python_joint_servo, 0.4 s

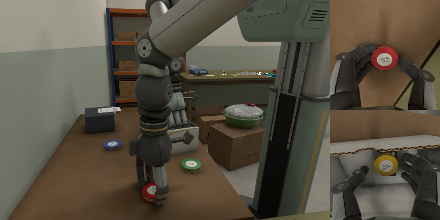R joints 84 10 -116 95 -64 -9 84, 443 -23 44, 0 -1 -100, -1 100 -1, 70, tips 0 -44 145, 23 43 146, 0 43 147, -23 43 146. L joints 85 27 -124 73 -54 6 50, 582 231 18, 0 -1 -100, 0 100 -1, 51, tips 0 34 145, 23 -26 146, 0 -34 147, -23 -27 146. Torso joints 801. Base. Camera 693 623 340, -31 -90 -30, -95 33 1
right.servo_j([1.460, 0.183, -2.025, 1.662, -1.112, -0.152, 1.460])
right.gripper.move(0.070)
right.move_thumb(0.000, -0.044, 0.145)
right.move_index(0.023, 0.043, 0.146)
right.move_middle(0.000, 0.043, 0.147)
right.move_ring(-0.023, 0.043, 0.146)
left.servo_j([1.489, 0.468, -2.167, 1.282, -0.934, 0.103, 0.868])
left.gripper.move(0.051)
left.move_thumb(0.000, 0.034, 0.145)
left.move_index(0.023, -0.026, 0.146)
left.move_middle(0.000, -0.034, 0.147)
left.move_ring(-0.023, -0.027, 0.146)
torso.move(0.801)
base.move(0.000, 0.000, 0.000)

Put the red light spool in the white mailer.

right.servo_j([1.639, 0.199, -1.952, 1.865, -1.237, -0.088, 1.592])
right.gripper.move(0.073)
right.move_thumb(0.000, -0.046, 0.145)
right.move_index(0.023, 0.045, 0.146)
right.move_middle(0.000, 0.045, 0.147)
right.move_ring(-0.023, 0.045, 0.146)
left.servo_j([1.485, 0.468, -2.168, 1.278, -0.931, 0.101, 0.867])
left.gripper.move(0.036)
left.move_thumb(0.000, 0.024, 0.143)
left.move_index(0.023, -0.024, 0.146)
left.move_middle(0.000, -0.022, 0.145)
left.move_ring(-0.023, -0.023, 0.145)
torso.move(0.804)
